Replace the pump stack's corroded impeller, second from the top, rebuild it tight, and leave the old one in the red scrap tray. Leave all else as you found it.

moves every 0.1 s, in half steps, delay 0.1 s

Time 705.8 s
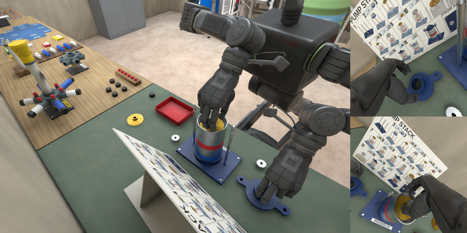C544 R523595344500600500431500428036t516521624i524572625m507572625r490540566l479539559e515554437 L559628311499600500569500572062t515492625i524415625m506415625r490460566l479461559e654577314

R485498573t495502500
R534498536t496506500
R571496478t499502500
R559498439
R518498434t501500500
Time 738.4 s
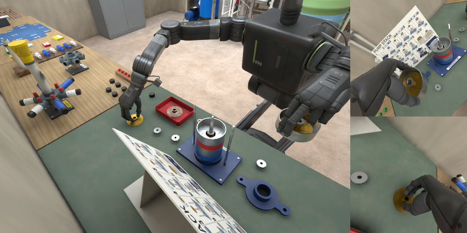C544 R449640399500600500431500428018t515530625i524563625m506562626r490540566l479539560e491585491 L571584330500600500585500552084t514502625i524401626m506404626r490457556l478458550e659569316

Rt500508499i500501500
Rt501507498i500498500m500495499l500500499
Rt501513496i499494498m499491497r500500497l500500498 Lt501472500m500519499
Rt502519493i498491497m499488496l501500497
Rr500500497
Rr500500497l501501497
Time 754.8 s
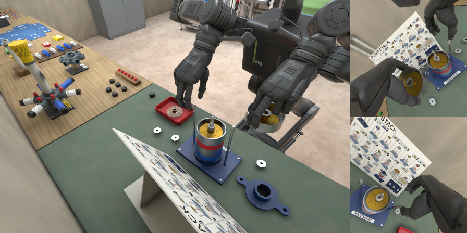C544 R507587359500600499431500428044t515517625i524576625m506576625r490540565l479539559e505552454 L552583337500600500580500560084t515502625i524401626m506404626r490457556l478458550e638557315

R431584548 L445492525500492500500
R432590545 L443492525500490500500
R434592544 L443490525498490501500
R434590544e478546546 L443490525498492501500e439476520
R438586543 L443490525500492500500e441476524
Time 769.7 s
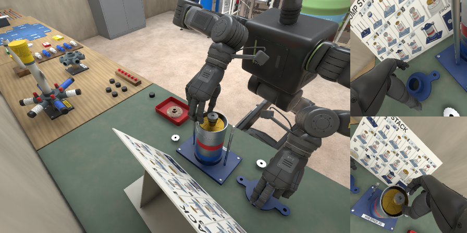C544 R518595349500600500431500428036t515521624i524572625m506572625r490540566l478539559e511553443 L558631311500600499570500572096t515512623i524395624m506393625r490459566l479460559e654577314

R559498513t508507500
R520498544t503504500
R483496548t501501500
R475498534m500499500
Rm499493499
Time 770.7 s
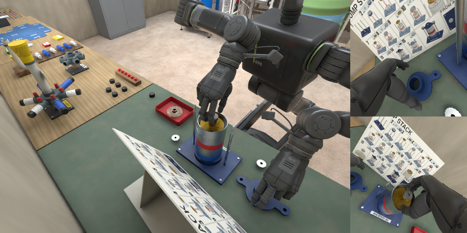C544 R525595351500600499431499428039t515522624i524576626m506576626r490540566l478539559e511551443 L558631311500600500570500572096t515512623i524395624m506393625r490459566l479460559e654577314

R464500523i498492499m500492498
R456500492i498490498m500498499
R479500454i498492498m500503501
R523498434i500501500m500505501
R558500452i501504501
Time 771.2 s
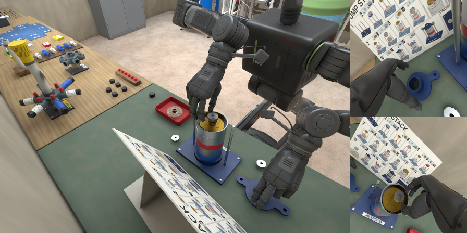C544 R518595350500600499431500428032t515522624i523568625m506569624r490540566l478539559e510553444 L558631312500600499570501572096t515512623i524395624m506393625r490459566l479460559e654577314

R571496493
R533498538t505508500
R476496573t501502500
R435498559
R434500512m499493499
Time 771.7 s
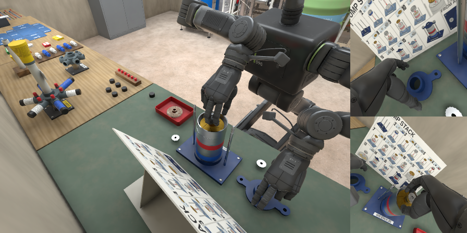C544 R526595350499600499431499428038t516522624i524572626m507578626r490540566l478539559e512551443 L559631311500600500569500572096t515512623i524395624m506393625r490459566l479460559e654577314

R474500463i499495499m500498500
R526498436
R560498452
R571496493
R533498538t506507500
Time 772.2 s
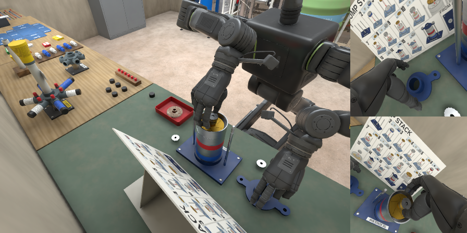C544 R523595345500600500431500428042t511515624i524572625m506572625r490540566l478539559e514553438 L558631311500600500570500572096t515512623i524395624m506393625r490459566l479460559e654578314

R474496573t501502500
R435498559
R432500513
R472500464
R524498436
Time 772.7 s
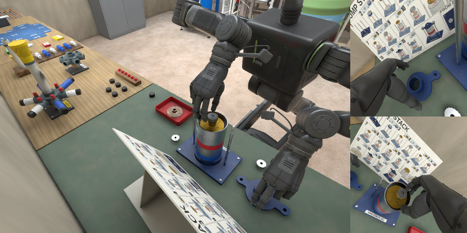C544 R519595353500600499431499428036t516522624i524573625m506573625r490540566l478539559e509553446 L558631311500600500570500572096t515512623i524395624m506393625r490459566l479460559e654577313

R560498452
R571498493
R533498538t507508500
R476496573t501502500
R435496559
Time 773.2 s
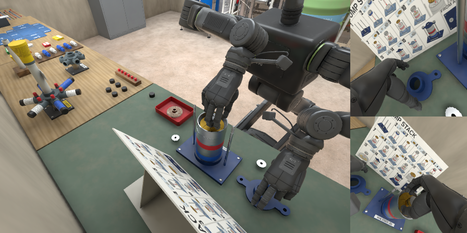C544 R528596347500600500431500428036t515521625i524572625m506572625r490540566l478539559e514552439 L559631311500600500570500572096t515512623i524395624m506393625r490459566l479460559e654577314

R434498512t499499500
R472498464
R524498436
R560500452
R571498493
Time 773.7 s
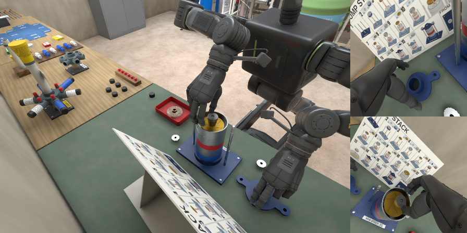C544 R519595347500600500431500428039t509518624i524572625m506572625r490540566l478539559e512553441 L558631311500600500570500572096t515512623i524395624m506393625r490459566l479460559e654577314

R533498538t507508499
R474496573t502502500
R435496559
R433500515t499499500
R472500464
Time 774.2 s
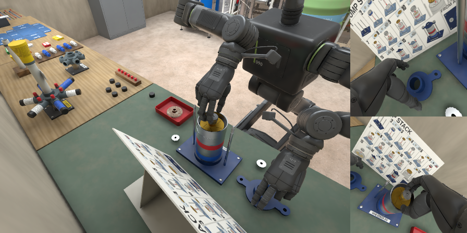C544 R522595353500600499431499428039t516521624i525576626m506574626r490540566l478539559e509552446 L558631311500600500569500572096t515512623i524395624m506393625r490459566l479460559e654577313

R524498436
R560498452
R571498495t506504500
R535498538t508509500
R473496572t502503500
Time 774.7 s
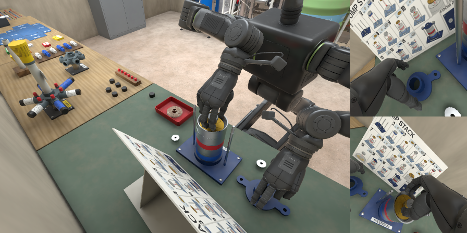C544 R526596344500600500431500428038t514519624i524572625m506572625r490540566l478539559e515553438 L558631311500600500570500572096t515512623i524395624m506393625r490459566l479460559e654578314

R435496559
R434500514t499499500
R472500464
R523498434
R560498452
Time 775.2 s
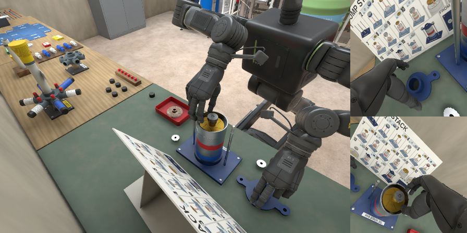C544 R517596350500600499431500428036t515522624i524572625m506572625r490540566l478539559e510553444 L558631312500600499570500572096t515512623i524395624m506393625r490459566l479460559e654577314

R573498494
R546498529t512509500
R500496548t503503500
R469496536t500501500
R462498513
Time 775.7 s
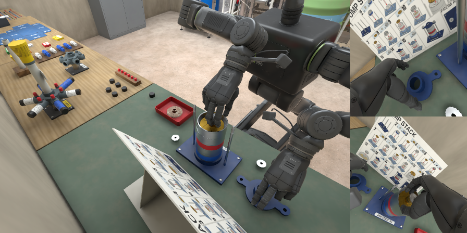C544 R528596348500600499431499427037t516522624i524572625m507576626r490540566l478539559e513552441 L559631311500600500569500572096t515512623i524395624m506393625r490459566l479460559e654577314

R476500495m499494498
Rm500497499
Rm500499500
Rm500501500
hold
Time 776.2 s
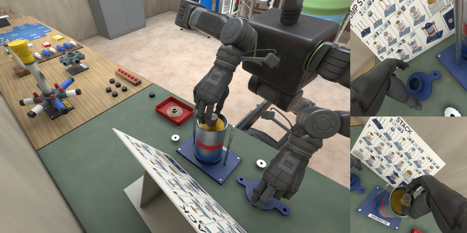C544 R523596349500600500431500428035t515522624i524572625m506571625r490540566l478539559e512553442 L558631311500600500570500572096t515512623i524395624m506393625r490459566l479460559e654577314

Rt500502500i500498500m500498500 Lt500498501i500507501m500503500
Rt500504500i500496500m500496500 Lt500492501i500513501m500509500
Rt500504500i500496500 Lt500489501i500515501m500512500
Rt500504500i500496500m500496500 Lt500488500i500506500m500512500
Rt500504500i500496500m500496500 Lt500489500i500506500m500511500
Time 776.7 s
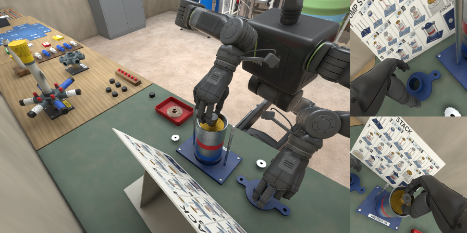C544 R523596349500600500431500428029t515525624i524569625m506569625r490540566l478539559e512553442 L558631311500600500570500572085t515504624i524407625m506402625r490459566l479460559e654577314

Rt500499500i500496500m500496500 Lt500493501i500505500m500503500r500500499
Ri500496500m500496500 Lt500497500i500502500m500501500r500501500
Rt500502500i499500500m500501500 Lt500496500i500502500m500502500
Rt501512498i499496499m500497499r500500499l500500499 Lt500486499i499506500m500508499r500500498l500500498
Rt501520495i499492497m500493497r500500497l501500497 Lt500499500i500501500m500501500r500499500l500501500
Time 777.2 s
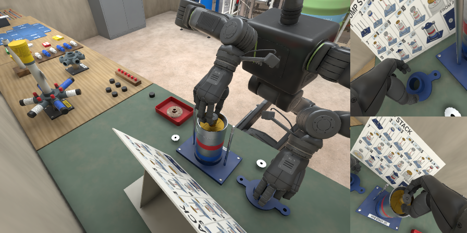C544 R523596349500600499431500428025t515524624i524565626m506565625r490540566l478539559e512553442 L558631311500600500570500572067t515493625i524413625m506410625r490460566l479460559e654577314

R500498504500504500500t501513497i499494498m500495498 L501500502t500504500i500498500m501500500
R499496503500516500500t501514496i499492498m500494498r500500497 L501512502r500500501
R499496503500530500500t501517495i498491497m499492497r500500497l501501498 L502526504
R499496503500540500500t502520494i498490497m499491497l501501498 L502532504
R499496503500542500500t503523493i498489497m499490496r500500497l500500498 L500528504
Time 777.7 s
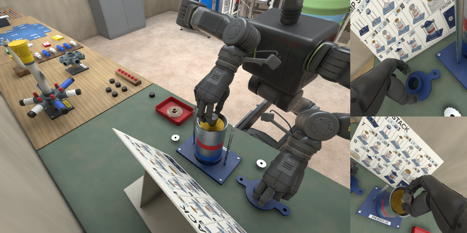C544 R523596349500600500424500435022t514528624i524564625m506565625r490540562l479539556e513552440 L558634311500600500569500572065t515493625i524413625m507413625r490460566l478461559e654578313

R499496503500542500500t505525491i498488496m500490496l500500498 L500516504
R500496504500542500500t507526490i498487495m500489495r500501497l500500498
R500496504500542500500l500501498
R501496502500542500500t509526491m500491496r500501498l500501498
R501496502500542500500
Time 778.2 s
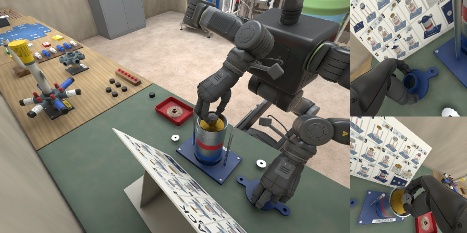C544 R523596349500600500406500465019t511529624i524563625m506562624r490541558l479540553e520550434 L558638311500600500570500572066t515494625i524413625m507413625r490460566l478461559e653579313

R501496502501538502500t511526490i497488496r500501498l500501499
R501496502500526500500
hold
Rt512526490r499501499
hold
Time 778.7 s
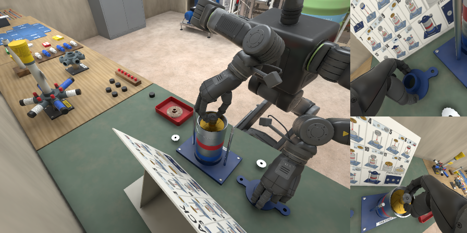C544 R523596349500600500401500490019t510529623i524563624m506562624r490542556l478542551e526550429 L558638311500600500570500572066t515494625i524413625m507413625r490460566l478461559e653579313

hold
Rt513526490i498487496
hold
L498498501
hold
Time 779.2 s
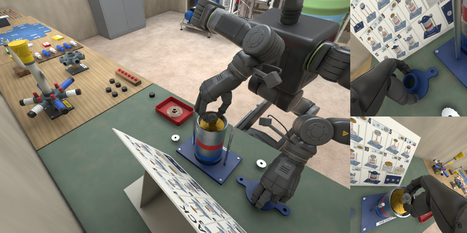C544 R523596349500600500401500490019t511529623i524564625m506562624r490543556l478542551e526550429 L558638311500600500570500572066t515494625i524413625m507413625r490460566l478461559e653579313

Rt513526490m499491496
R500496500498500501500
hold
Rt514527490i497486495
Rt507514496i498493498m500496498
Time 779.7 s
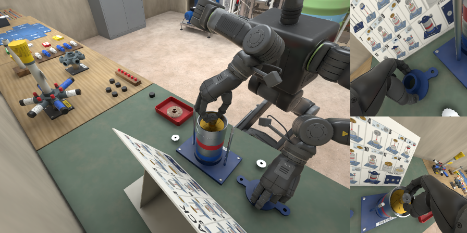C544 R523596349500600500401500490019t512529624i524564625m506562624r490543556l478542551e526550429 L558638311500600500570500572066t515494625i524413625m507413625r490460566l478461559e653579313

Rt499500500i500499500m501500500
Rt500499500i500501500m500501500
Rt501499500i500502500m500502500
Rt502499500i500503500m500503500
Rt501499500i500503500m500503500
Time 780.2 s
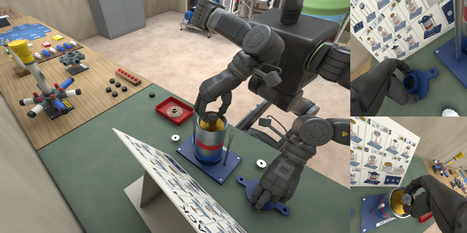C544 R523596349500600500401500490023t511526624i524565625m506563624r490543556l478542551e526550429 L558638311500600500570500572066t515494625i524413625m507413625r490460566l478461559e653579313

Rt502492500i500509500m500509501r500500503l501498502
Rt503489500i500509500m500510501r500499503l501497503
Rt503493500r500498507l500498505
Rm500504500r500499504l500499504
Rt501501500i499501500m500502500
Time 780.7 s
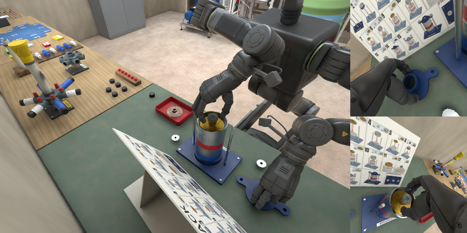C544 R523596349500600499401500490043t514517624i524575625m506574625r490541560l478539554e526550429 L558638311500600500570500572066t515494625i524413625m507413625r490460566l478461559e653579313

Rr500500502l501500502
R499492503
R499480503r500500502l501500502
R500462504r500500502
R497444508500498500500
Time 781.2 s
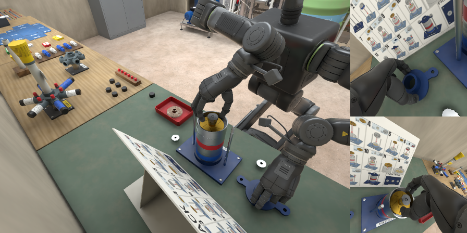C544 R522594349500600500401500490044t515517624i523576625m506576625r490541564l479539558e526550429 L558638311500600500570500572066t515494625i524413625m507413625r490460566l478461559e653579313

R483442518499494498500l500500501
R461458531497486499500r500499501
R440486544495478498500
R423510555492470497500
R421534556491466495500
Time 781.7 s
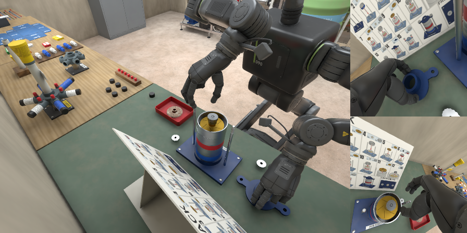C544 R514585354501600497402500479044t515517624i523576625m506576625r490540566l478539560e521545436 L558638311500600500570500572066t515494625i524413625m507413625r490460566l478461559e653579313

R429554553491464495500
R444576542492462497500
R457592533492464497500
R468602526492466497500
R472606522492468497500
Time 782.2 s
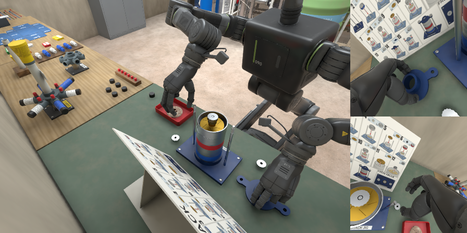C544 R499602364506599492413501450044t515517624i523576625m506576625r490540566l478539560e502556458 L558638311500600500570500572066t515494625i524413625m507413625r490460566l478461559e653579313

R474604521492468497500
R477598518492470497500
R481588516492476497500
R487580512495482498500
R492568507497490499500
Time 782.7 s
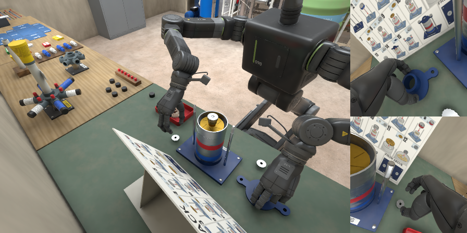C544 R494627368512599488428500431044t515517624i523576625m506576625r490540566l478539560e494573469 L558638311500600500570500572066t515494625i524413625m507413625r490460566l478461559e653579313

R495548504
R499528503
hold
hold
R502498504500498500500
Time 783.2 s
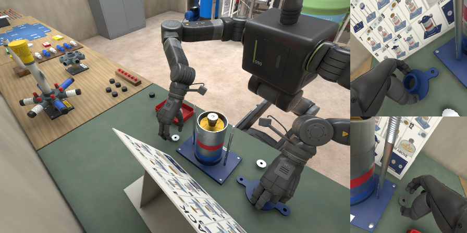C544 R493636369512599488430500429044t515517624i523576625m506576625r490540566l478539560e493579471 L558638311500600500570500572066t515494625i524413625m507413625r490460566l478461559e653579313

hold
R499498503
Re500494500
hold
hold
